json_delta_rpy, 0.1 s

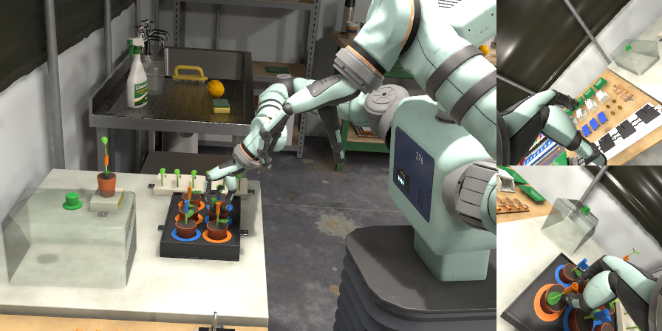R 467 -177 110, 4 7 -100, 98 -18 2, 8, tips 13 25 104, 13 54 106, 6 37 60. L 410 304 433, 0 0 -100, -100 0 0, 81, tips 13 10 103, 18 -89 104, 3 -90 105. Base. Camera 584 955 704, -14 -91 -40, -99 13 7

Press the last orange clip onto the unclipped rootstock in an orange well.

{}
